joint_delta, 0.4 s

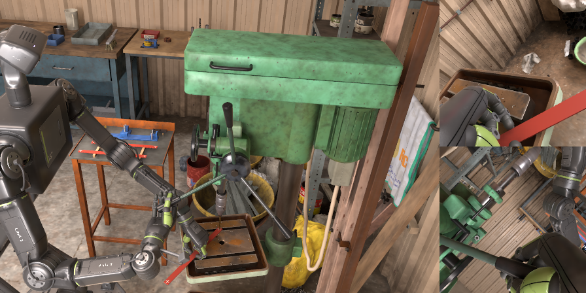R joints 18 19 -3 86 -58 78 -86, 479 -124 1064, 1 63 78, 20 76 -62, 0, tips 17 54 119, 25 58 125, 5 39 120, -12 44 119, -27 50 109. L joints 37 1 -49 52 29 -43 10, 549 -29 696, -6 -8 -100, -88 48 1, 8, tips 17 -31 107, 18 -62 108, 7 -45 63, -10 -43 56, -22 -42 51. Torso joints 446. Base. Camera 634 -1088 1864, -1 84 -54, 100 4 4

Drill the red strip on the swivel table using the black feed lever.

R501499503480500506486500t503522486i495479491m500500500l499500500 L502497500492501504498492t500496498i501506497m500501500r500500500l501501501 B500500500
